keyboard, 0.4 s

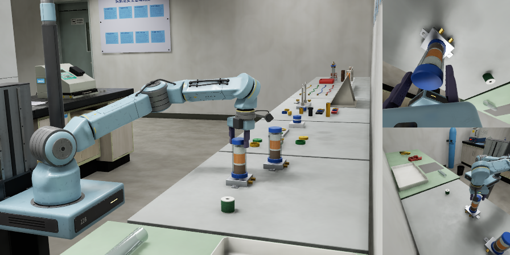R 176 351 1533, -1 100 1, 55 1 -83, 66. Camera 498, -1 18 98, 100 3 0

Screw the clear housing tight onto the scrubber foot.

> d13 r1 w23 q48 l1
